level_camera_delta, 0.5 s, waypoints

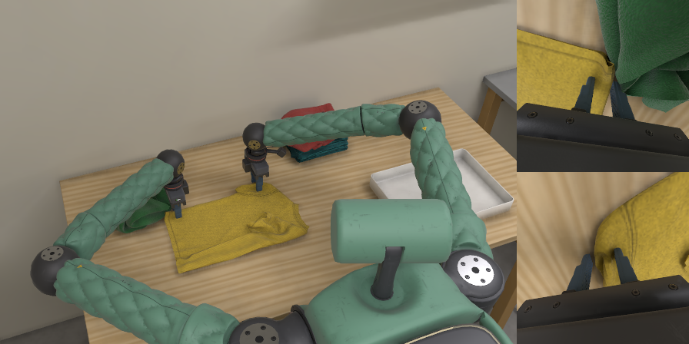R -16 1369 1400, 0 100 0, 36 0 -93, 36. L -275 1373 1278, 0 100 0, -36 0 93, 26. Base. Camera 1389, 0 68 73, 100 1 0

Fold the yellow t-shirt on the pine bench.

R499504499 L501502500 B500500500
